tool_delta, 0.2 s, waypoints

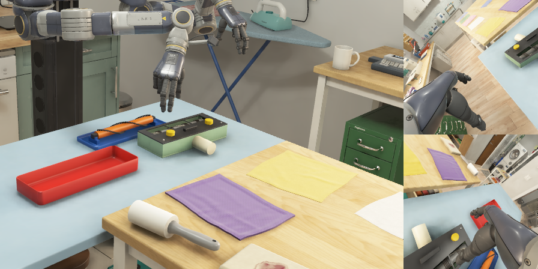R -42 611 1705, 0 100 0, -24 0 -97, 96, tips 15 -12 123, 24 105 124, 6 106 125, -10 40 66, -22 39 60. L 134 547 2127, 0 100 0, -70 0 71, 96, tips 15 12 123, 24 -105 124, 6 -106 125, -10 -40 66, -21 -39 59. Base. Camera 768, 3 38 92, 100 -7 0

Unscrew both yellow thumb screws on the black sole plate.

R499500515t500506501i500492501m500494500r500500500l501499500 L515490505500500512500t500494501i500508501m500506500r500500500l500500500 B500500500
